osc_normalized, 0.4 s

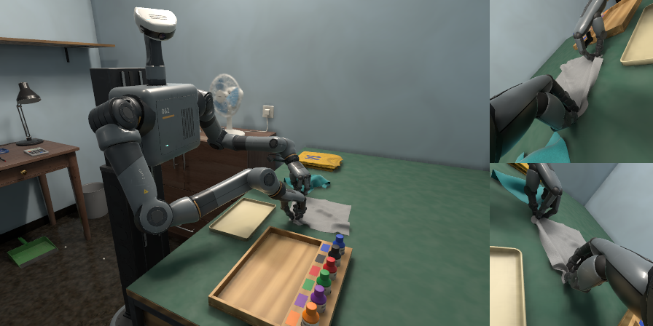R 516 118 16, 12 12 -98, 69 71 17, 1, tips 19 41 122, 25 63 124, 6 53 124, -13 42 59. L 488 310 17, 14 -11 -98, -78 60 -18, 0, tips 15 -38 122, 24 -51 125, 6 -55 123, -13 -42 59. Base. Camera 729 -789 536, -39 86 -33, 91 41 0

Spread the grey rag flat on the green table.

[-0.054, -0.041, 0.006, 0.000, 0.000, 0.000, -0.12, -0.003, -0.146, 0.002, 0.005, 0.048, -0.001, 0.000, 0.101, 0.000, 0.002, -0.003, 0.028, -0.044, 0.016, 0.008, 0.000, 0.000, 0.000, -0.11, 0.004, 0.139, 0.000, 0.007, -0.089, -0.009, 0.000, -0.072, 0.002, 0.002, -0.001, 0.028, 0.000, 0.000, 0.000]
